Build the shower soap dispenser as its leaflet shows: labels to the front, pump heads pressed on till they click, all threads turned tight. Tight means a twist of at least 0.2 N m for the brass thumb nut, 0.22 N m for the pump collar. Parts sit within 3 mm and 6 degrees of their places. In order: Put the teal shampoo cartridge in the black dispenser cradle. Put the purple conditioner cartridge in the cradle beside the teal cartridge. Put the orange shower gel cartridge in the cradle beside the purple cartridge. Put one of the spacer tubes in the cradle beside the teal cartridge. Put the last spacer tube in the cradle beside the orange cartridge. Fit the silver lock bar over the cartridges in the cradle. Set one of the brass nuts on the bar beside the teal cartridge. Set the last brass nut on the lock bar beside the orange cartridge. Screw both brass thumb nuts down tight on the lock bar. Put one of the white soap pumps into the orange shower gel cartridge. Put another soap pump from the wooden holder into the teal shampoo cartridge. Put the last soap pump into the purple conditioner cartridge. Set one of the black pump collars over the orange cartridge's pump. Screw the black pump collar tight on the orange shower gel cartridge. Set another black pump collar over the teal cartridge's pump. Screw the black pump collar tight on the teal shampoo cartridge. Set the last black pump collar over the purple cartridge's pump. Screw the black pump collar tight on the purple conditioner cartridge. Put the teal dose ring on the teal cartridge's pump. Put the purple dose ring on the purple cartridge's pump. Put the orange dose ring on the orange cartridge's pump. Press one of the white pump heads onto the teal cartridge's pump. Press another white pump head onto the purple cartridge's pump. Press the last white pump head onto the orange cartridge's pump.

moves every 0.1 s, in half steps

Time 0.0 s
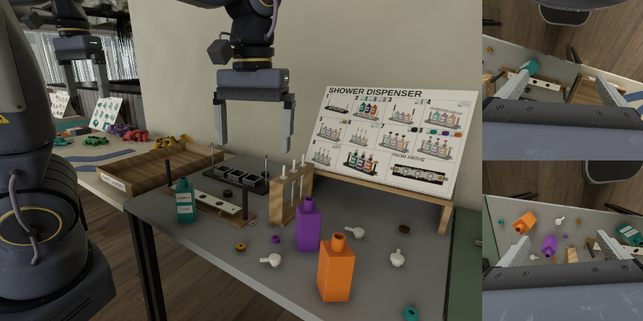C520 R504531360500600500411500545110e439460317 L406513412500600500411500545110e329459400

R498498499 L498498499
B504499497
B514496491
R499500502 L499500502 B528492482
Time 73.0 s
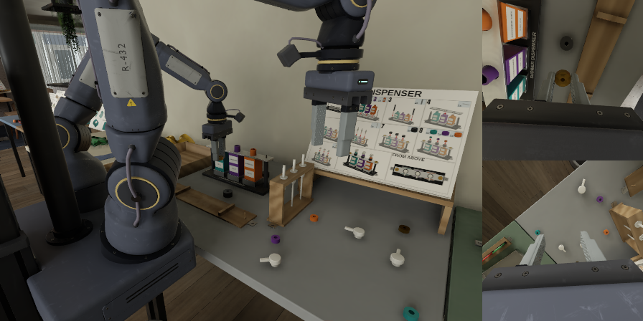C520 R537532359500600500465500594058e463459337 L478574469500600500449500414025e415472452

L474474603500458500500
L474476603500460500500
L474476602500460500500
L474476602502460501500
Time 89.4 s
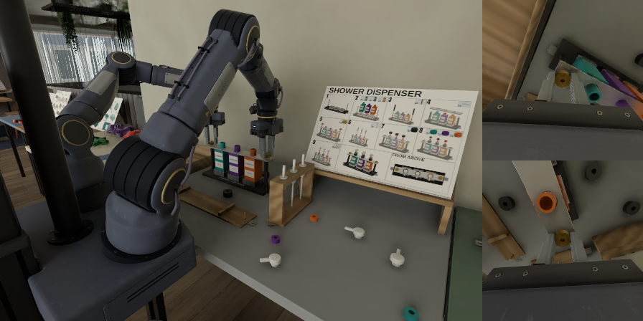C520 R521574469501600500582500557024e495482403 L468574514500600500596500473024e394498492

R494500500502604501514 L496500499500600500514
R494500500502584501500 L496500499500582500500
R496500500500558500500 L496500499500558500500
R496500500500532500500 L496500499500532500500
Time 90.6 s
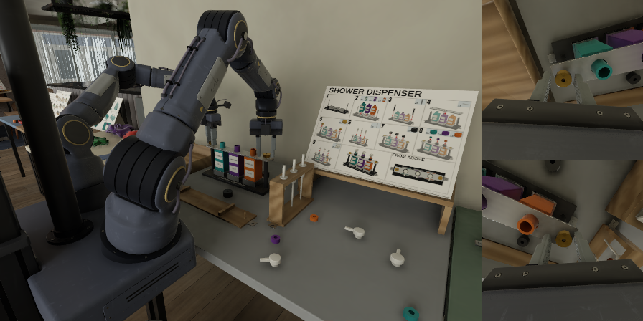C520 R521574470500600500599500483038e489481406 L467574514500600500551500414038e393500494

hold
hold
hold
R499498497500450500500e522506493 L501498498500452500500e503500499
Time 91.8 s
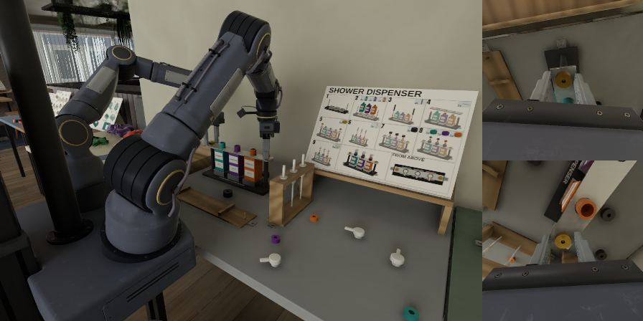C520 R521574470500600500506500600038e501484400 L467574513500600500580500560038e396493488

R499498497500382500500 L501498498500382500500
R501500498500384500500 L499498497500384500500
R498500499500384500500 L499498497500384500500
R498498499500384500500 L499498497500384500500
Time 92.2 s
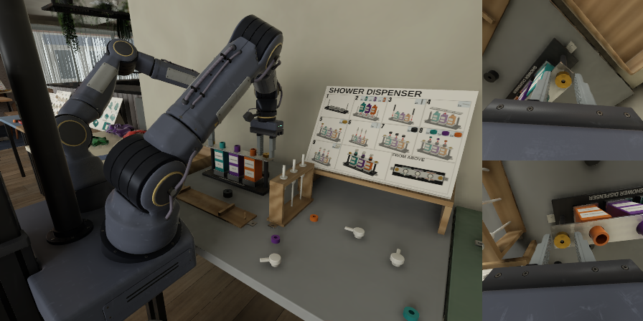C520 R521574470500600500419500559038e507487397 L467574513500600500493500600038e399488484

R499498497500382500500 L499498497500382500500
R499500497500382500500 L498498499500382500500e516492487
R499500497500384500500 L498498499498384499500
R498498499500384500500e526524495 L498498499498384499500
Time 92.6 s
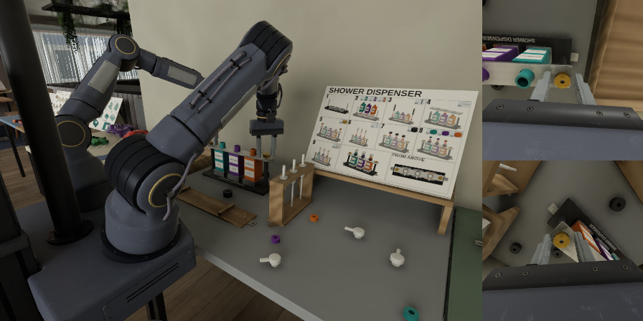C520 R521574470500600500401500486038e511490395 L467574513500600500425500567038e402486480

R499498497500382500500 L499498497500382500500
R499500497500386500500 L501498498499386502500
R498500499500384500500 L499498497500384500500
R498498499500384500500 L499500497500384500500
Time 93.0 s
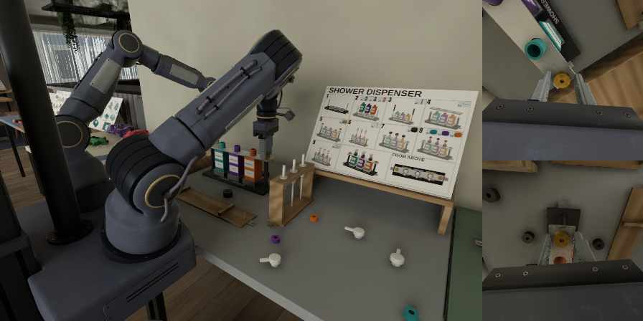C520 R521574470500600500458500409038e516494394 L467574513500600500404500473038e407483475

R499498497500384500500e520524497 L499498497500384500500
R499498497500384500500 L498498499500384500500
R501500498500390500476 L498498499500390500476e518498486
R498498499500410500500 L499498497500410500500
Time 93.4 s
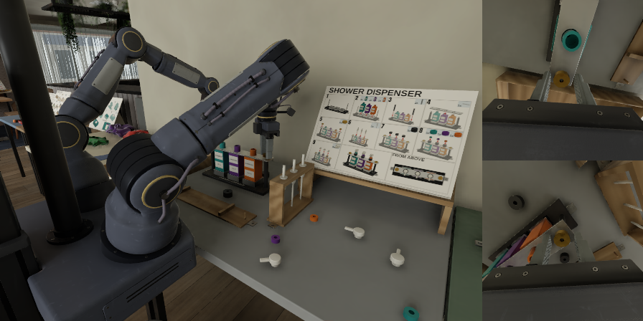C520 R521574469500600500540500408038e520499393 L467574513500600500456500410038e411481471

R498498499500438500500 L498498499500438500500
R498498499501468498500 L498498499500470500500
hold
L498500495500500500500
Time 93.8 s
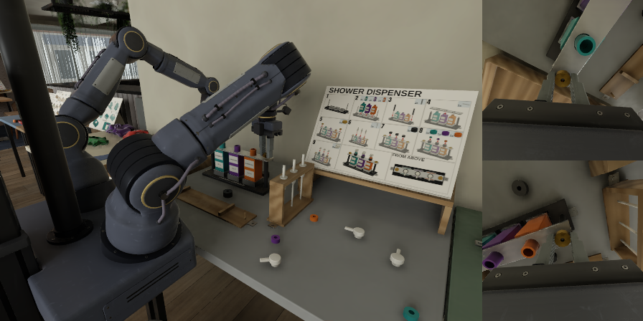C520 R521574470501600500558499419025e521500393 L468574514500600500475500403024e412480470

hold
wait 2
R498500499502550501500 L498500495500550500500
R498500499502598501500 L498500495500598500500
R498500499500618500500e489490507 L498500495500620500500
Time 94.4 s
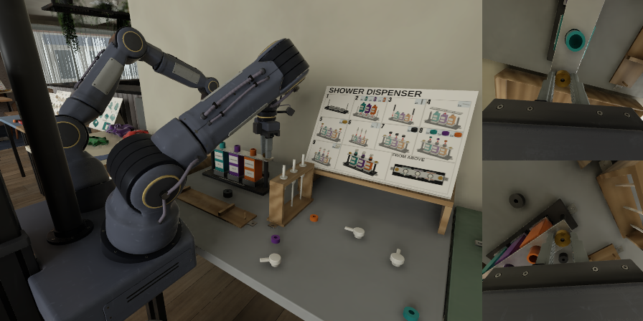C520 R521574470500600500525500403025e519498393 L468574514500600500443500418024e410481471

R499500497500616500500 L498500495500618500500
R499500497500614500500 L498500495500618500500
R499500497500616500500 L498500495500620500500
R498500495500620500500 L498500495500622500500
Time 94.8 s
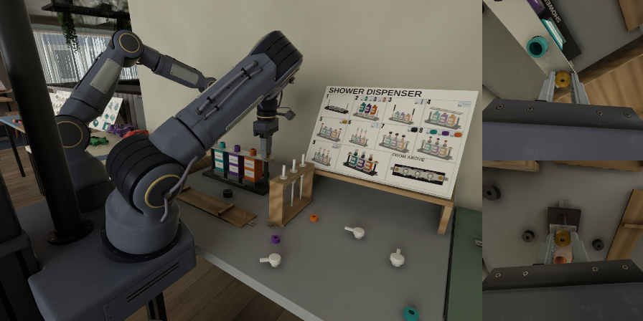C520 R521574470500600500441500419025e516494394 L468574514500600500400500492024e406483476

R498500495500616500500 L498500495500620500500e481518527
R498500495498614499500 L498500495500618500500
R496500494498616499500 L498500495500618500500
R496500494500618500500e483490511 L496500494500620500500
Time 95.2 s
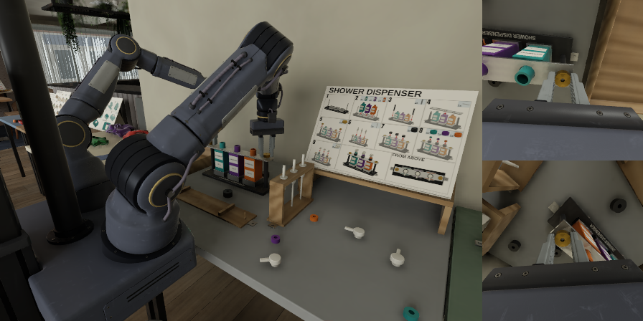C520 R521574470500600500402500482025e511490396 L468574514500600500422500563024e402486480

R496500494499620502500 L496500494500622500500
R495500496499616502500 L496500494500620500500
R495500496499616502500 L497500497500620500500
R495500496499618502500 L497500497500622500500
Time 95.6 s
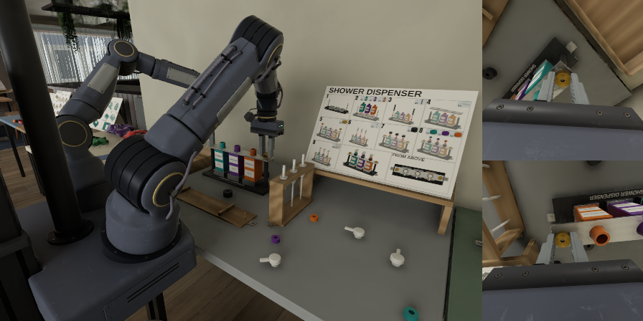C520 R521574470500600500432500574024e506487398 L468574514500600500511500599024e399489484

R495500496500616500500 L497500497500620500500e486524525
R495500496500618500500 L497500497500620500500
R495500496499616502500e482494513 L497500497500618500500
R495500496500616500500 L497500497500618500500
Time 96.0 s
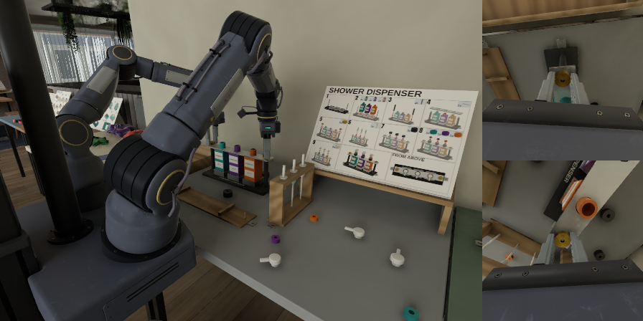C520 R521574470500600500513500599024e501484400 L468574514500600500583500555024e396493488

R495500496500618500500 L497500497500622500500
R494500498500618500500 L497500497500622500500
R494500498500618500500 L497500497501620498500
R494500498500616500500 L497500497501618498500e488528519
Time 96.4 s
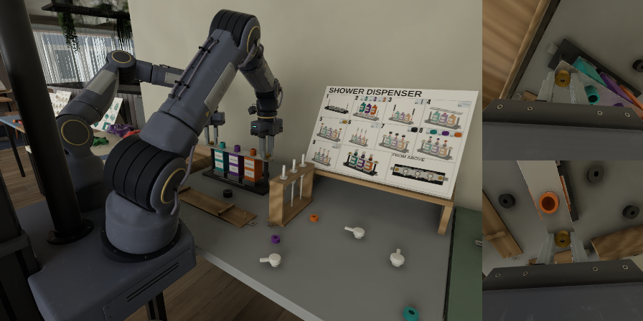C520 R521574470500600500585500553024e495482403 L468574514500600500595500470024e394497491

R494500498500614500514 L497500497500616500514
R494500498500588500500e485500511 L497500497500590500500
R494500498500562500500 L499500497500564500500
R494500498500532500500 L499498497500534500500
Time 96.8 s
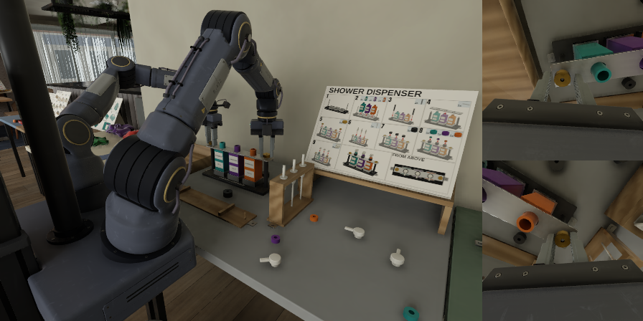C520 R521574470500600500599500487028e491481405 L467575513500600500555500416038e393501494

hold
hold
hold
hold
hold
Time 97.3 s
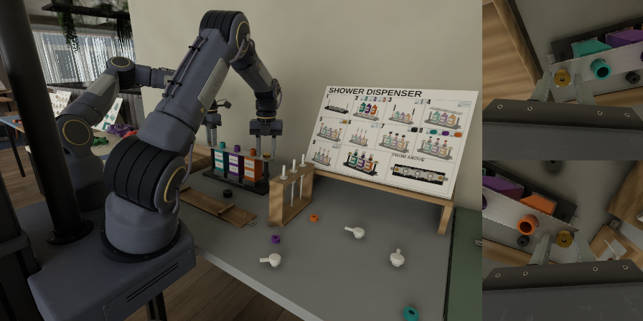C520 R520574470500600500599500483038e491481406 L467574513500600500551500414038e393501494

R501498498500450500500 L498500499500452500500
R501498498500402500500 L498500499500402500500
R499498497502384501500 L501498498500382500500e509484488
R499498497502382501500 L501498496500382500500
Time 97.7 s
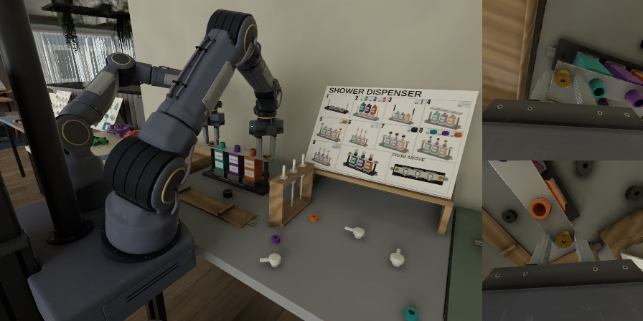C520 R520574470500600500587500549038e494482403 L467575513500600500594500466038e394498492

R499498497500380500500 L499498497500380500500
R499498497500384500500 L498496499500384500500
R499498497500384500500 L499498497500384500500e511486487
R499500497500382500500 L501498498500382500500
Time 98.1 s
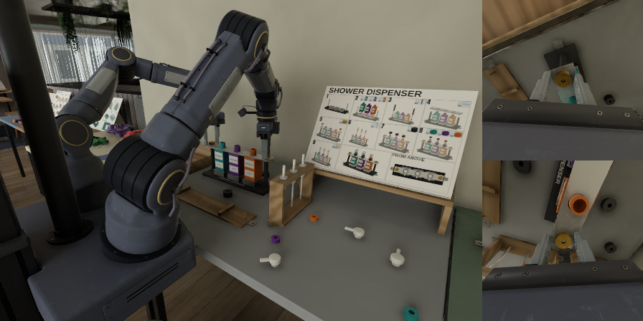C520 R521574470500600500516500599038e500483400 L468574513500600500586500552038e396494489

R499500497500386500500e531518491 L499498497500386500500
R499500497500384500500 L499498497500384500500
R501498498500384500500 L499498497500384500500
R498498499500382500500 L498498499500382500500
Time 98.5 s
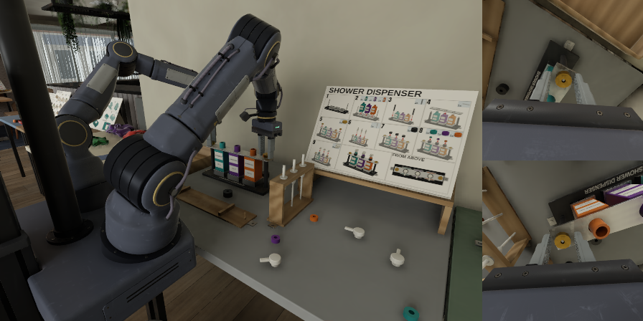C520 R521574470500600500434500575038e506486398 L468574513501600500515500599038e398490485

R498498499500382500500 L498500499499380502500e516490487
R499500497500384500500 L499500497499384502500
R499500497500382500500 L499498497500384500500
R499500497500382500500e526524495 L499496497501382498500
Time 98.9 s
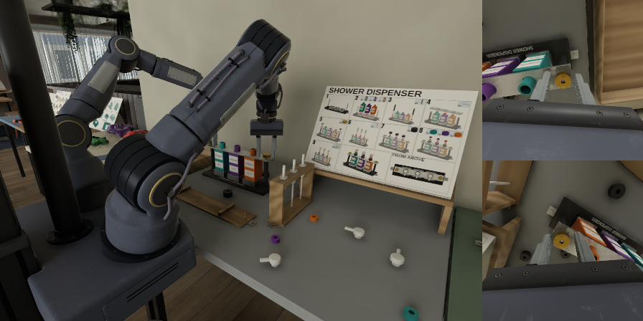C520 R521574470500600500400500497038e511489396 L467574513500600500434500575038e402486481

R498498499500382500500 L498498499500382500500
R498498499500382500500 L500500500500382500500
R498498499500382500500 L499498497500382500500
R499500497500384500500 L497498497500384500500
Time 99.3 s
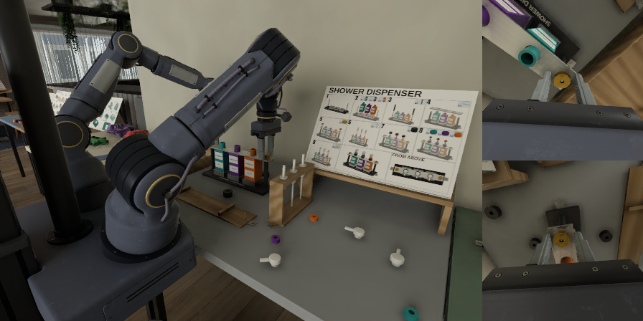C520 R521574470500600500438500421038e515493394 L467574513500600500400500496038e406483477

R499498497500382500500e521526495 L499498497500382500500e518494486
R499498497500380500500 L500500500500380500500
R500500500500382500500 L498500499500382500500
R498500499500388500476 L499498497500388500476
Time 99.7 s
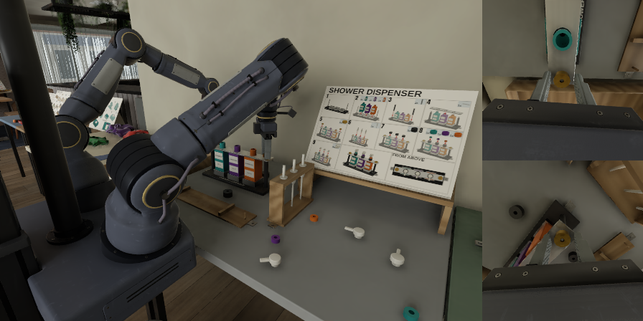C520 R521574470500600499523500403038e519498393 L467574513500600500440500420038e410481472

R499498497500410500500 L499498497500410500500
R499498497502440501500 L498498499501440498500
R498498499502468501500 L498498499501468498500
hold
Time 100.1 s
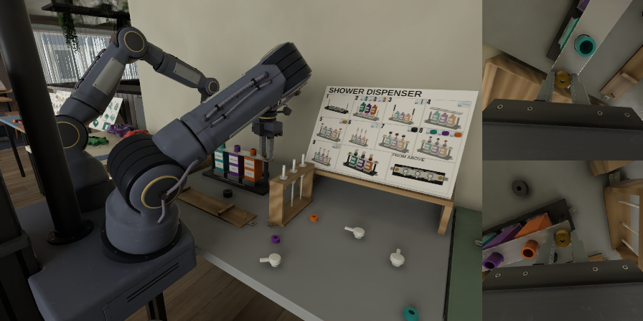C520 R521574470500600500558500418025e521500392 L468574514501600500475500403026e412480469

hold
hold
hold
R498498499501550498500e496498505 L497498497500550500500
R498498499501598498500 L497498497500600500500
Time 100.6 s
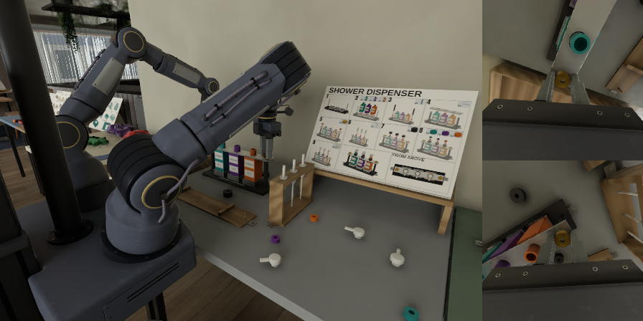C520 R521574470500600500535500406025e520499392 L468574514501600500452500412026e411481470

R498498499500614500500 L497498497500618500500
R499498497500616500500 L497498497500618500500
R497498497500618500500 L497498497500620500500
R497498497500618500500e486488508 L497498497500620500500e479516528
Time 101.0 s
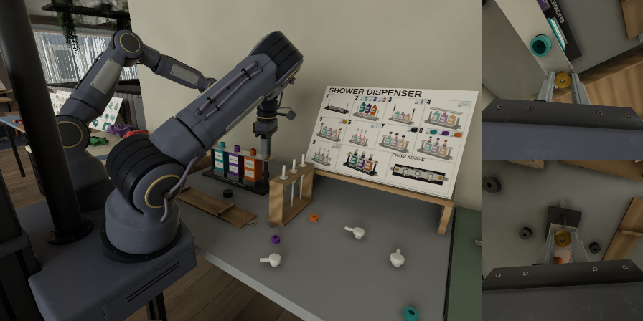C520 R521574470500600500450500414025e516495394 L468574514500600500402500482026e407482475

R497498497500616500500 L497498497500618500500
R498498495500614500500 L497498497500618500500
R498498495498616499500 L497498497500616500500
R496498494497618501500 L497498497500618500500
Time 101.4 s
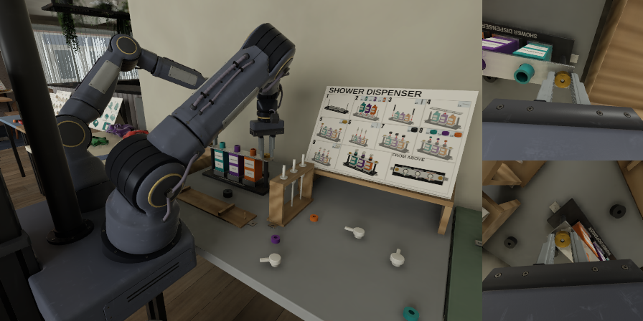C520 R521574470500600500401500483024e512491395 L468575514500600500423500564026e403485480

R495498496500616500500 L497498497500616500500
R495498496500618500500e483490511 L497498497500618500500
R495498496499618502500 L497498497501620498500
R495498496499616502500 L497498497501618498500e484522524
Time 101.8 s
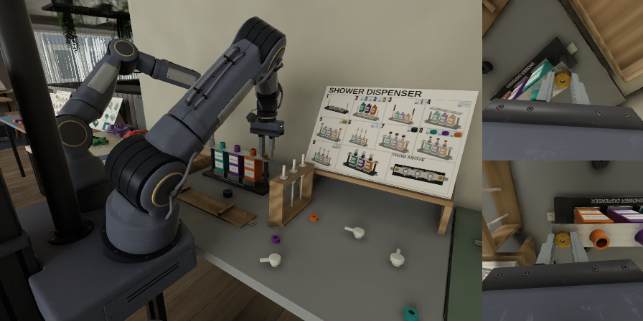C520 R521574470500600500425500566024e508488397 L468575514500600500501500600026e400488484

R495498496499614502500 L498498495500616500500
R495500496500616500500 L498498495500618500500
R495500496500620500500 L498498495500620500500
R495500496500618500500 L498498495500620500500
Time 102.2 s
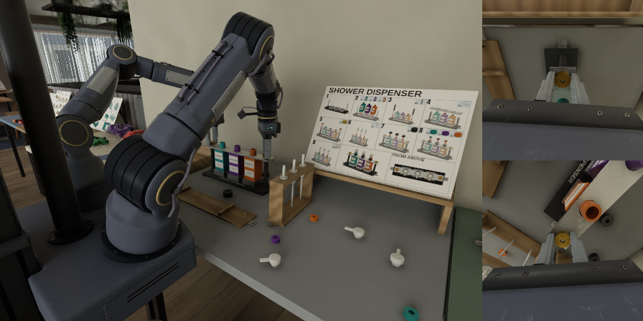C520 R521574470501600500491500600024e503485399 L468575514500600500570500571026e397492488

R495500496500618500500 L498498495500620500500
R494500498500616500500e480496514 L498498495500616500500e490526520
R494500498502618501500 L498498495500618500500
R494500498502618501500 L498498495500618500500
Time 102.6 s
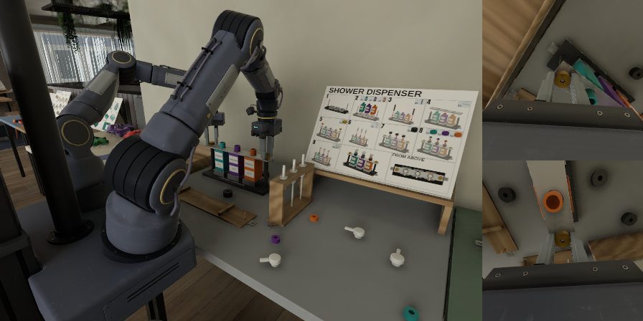C520 R521574470500600500579500561024e497482402 L468575514500600500598500479026e395497491

R494500498500616500500 L498498495500616500500
R494500498500610500514 L498498495500612500512
R494500498500588500500 L498498495500590500500e494524515
R494500498500562500500 L498498495500562500500
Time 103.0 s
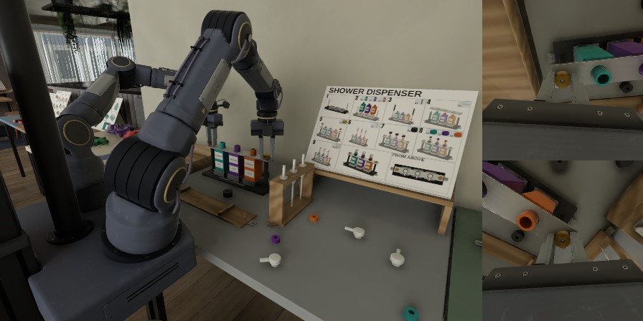C520 R521575470500600500600500492029e491481405 L468575514500600500559500419026e393501494

R494498498500532500500 L498498495500532500500
R499498497 L497498497
hold
hold
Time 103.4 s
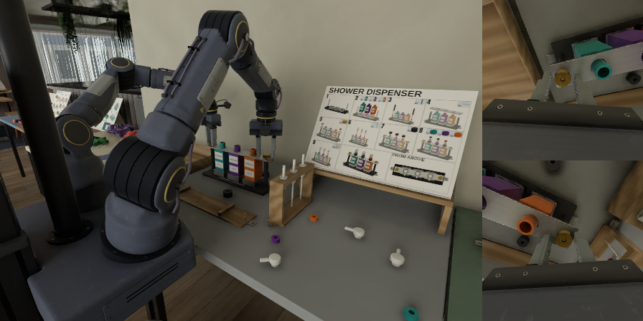C520 R520574470500600500599500483038e490481406 L467575514500600500551500414038e392501494

hold
hold
R499500497500450500500 L499498497500452500500
R499500497500402500500 L499498497500402500500
R501498496500386500500e535510486 L501498498500386500500
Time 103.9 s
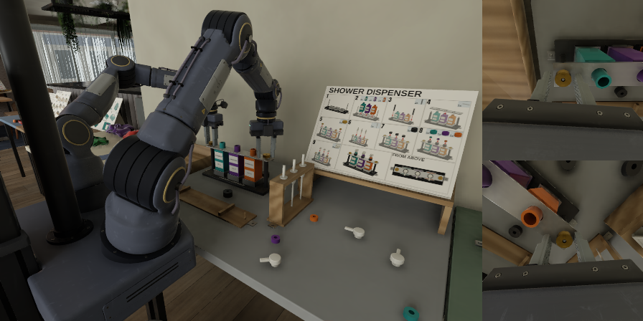C520 R520575470500600500598500519038e493481404 L467575513500600500578500438038e393499493

R501498498500384500500 L501498498500384500500
R501498498500384500500 L499498497500384500500
R499498497500386500500 L498498499500384500500e509486488
R499498497500382500500 L499498497500382500500
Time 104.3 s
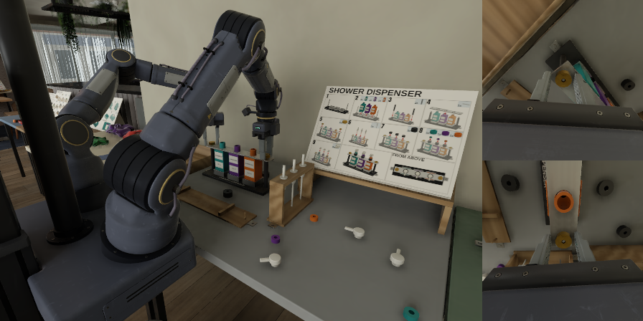C520 R521575470500600500548500588038e499483401 L467575513500600500598500521038e395495490

R499498497500382500500 L501498498500384500500
R499498497500384500500 L499498497500384500500
R499498497500382500500 L498498499500382500500
R498500499499384502500e531522491 L499498497500384500500e513488488
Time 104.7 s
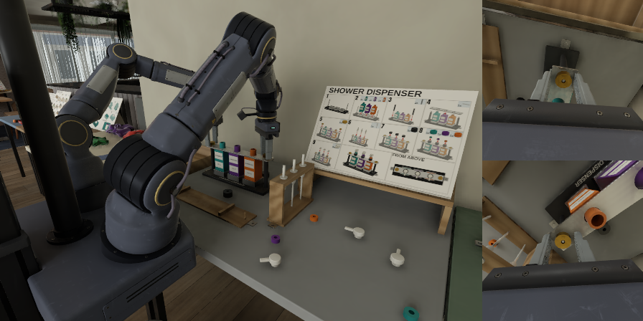C520 R521574469500600500462500593038e504485398 L467575513500600500547500589038e398491486

R498500499500382500500 L499498497500382500500
R501500498500382500500 L498500499500382500500
R499498497500384500500 L499498497500384500500
R498498499500384500500 L499498497500384500500
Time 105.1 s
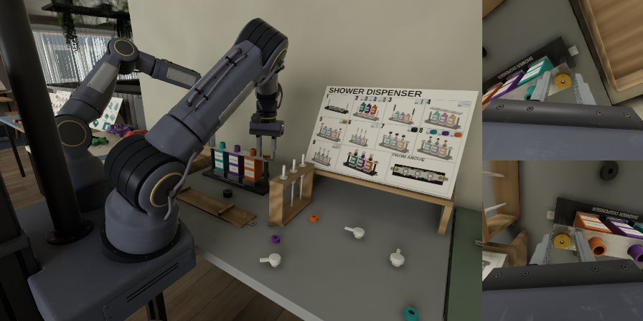C520 R521575470500600500405500530038e510489396 L467575513500600500461500592038e401487483

R499498497500382500500 L499498497500382500500
R499498497500382500500e524524494 L498498499500382500500
R499500497500382500500 L498498499500382500500
R498500499500384500500 L499498497500384500500
